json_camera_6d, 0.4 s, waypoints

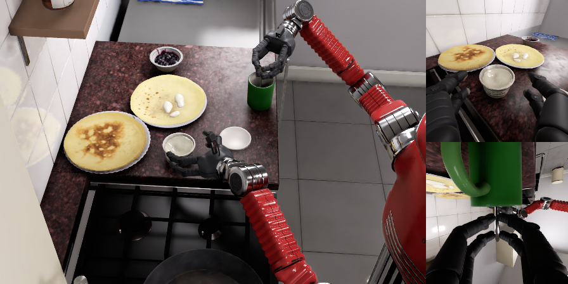R 141 -208 1616, -50 77 -38, 85 39 -35, 1, tips 18 -9 146, 18 8 147, -18 10 146, -18 -10 146. L -59 21 1478, -60 -29 75, 77 -46 44, 104, tips 18 60 147, 18 -60 146, -18 -60 147, -18 59 147. Camera 2066, 1 -69 -73
{"right": {"position": [0.141, -0.208, 1.616], "rotation": [0.121, 0.502, 0.856, 0.855, 0.386, -0.347], "gripper": 0.001, "thumb": [0.018, -0.009, 0.146], "index": [0.018, 0.008, 0.147], "middle": [-0.018, 0.010, 0.146], "ring": [-0.018, -0.010, 0.146]}, "left": {"position": [-0.059, 0.021, 1.478], "rotation": [-0.216, -0.842, -0.494, 0.772, -0.457, 0.442], "gripper": 0.104, "thumb": [0.018, 0.060, 0.147], "index": [0.018, -0.060, 0.146], "middle": [-0.018, -0.060, 0.147], "ring": [-0.018, 0.059, 0.147]}}

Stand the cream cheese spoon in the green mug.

{"right": {"position": [0.141, -0.208, 1.616], "rotation": [0.121, 0.503, 0.856, 0.855, 0.386, -0.347], "gripper": 0.118, "thumb": [0.018, -0.066, 0.149], "index": [0.018, 0.072, 0.147], "middle": [-0.018, 0.066, 0.149], "ring": [-0.018, -0.065, 0.149]}, "left": {"position": [-0.059, 0.021, 1.478], "rotation": [-0.216, -0.842, -0.494, 0.772, -0.457, 0.442], "gripper": 0.105, "thumb": [0.018, 0.061, 0.147], "index": [0.018, -0.060, 0.146], "middle": [-0.018, -0.060, 0.147], "ring": [-0.018, 0.060, 0.147]}}
